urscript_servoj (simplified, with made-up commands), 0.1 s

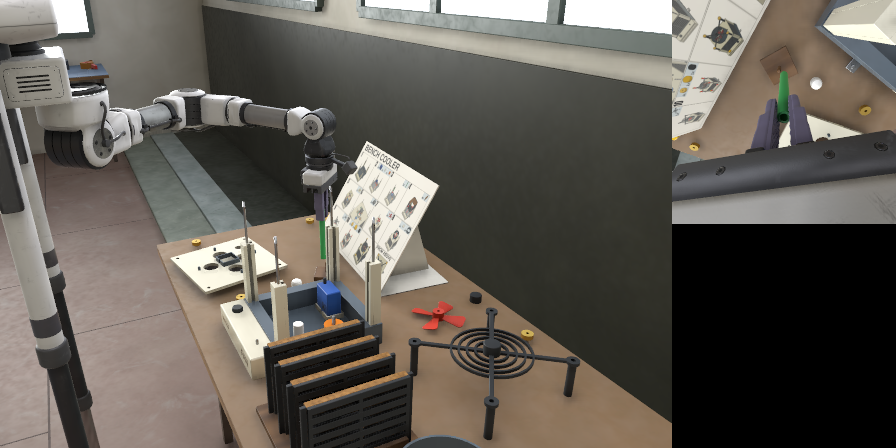R joints -48 89 92 102 92 88 -10, 747 -25 176, 0 0 -100, -70 -72 0, 12. Torso joints 690. Base. Camera 231 -1260 725, 38 84 -40, 91 -42 -2
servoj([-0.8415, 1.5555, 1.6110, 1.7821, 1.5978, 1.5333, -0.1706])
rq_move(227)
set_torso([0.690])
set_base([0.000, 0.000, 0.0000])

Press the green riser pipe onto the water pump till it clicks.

servoj([-0.8642, 1.5773, 1.5870, 1.8928, 1.5732, 1.5531, -0.4236])
rq_move(254)
set_base([0.000, 0.000, 0.0001])
